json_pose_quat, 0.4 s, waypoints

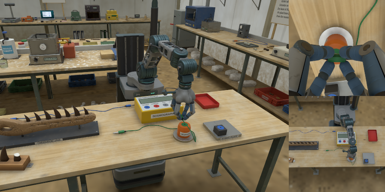R 670 95 128, 0 0 -100, -58 81 0, 21, tips 0 -19 156, 19 0 157, 0 20 156, -19 0 157. Base. Camera 1512 -336 695, -86 24 -44, 26 97 1
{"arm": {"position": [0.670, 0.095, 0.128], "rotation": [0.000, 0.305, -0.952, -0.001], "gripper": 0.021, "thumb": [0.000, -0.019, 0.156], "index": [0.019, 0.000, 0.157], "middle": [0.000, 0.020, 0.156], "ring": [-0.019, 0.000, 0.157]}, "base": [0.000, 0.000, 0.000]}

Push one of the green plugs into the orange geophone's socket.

{"arm": {"position": [0.622, 0.175, 0.138], "rotation": [-0.001, 0.115, -0.993, -0.001], "gripper": 0.006, "thumb": [0.000, -0.008, 0.150], "index": [-0.004, 0.000, 0.144], "middle": [0.000, -0.001, 0.144], "ring": [0.003, 0.000, 0.144]}}
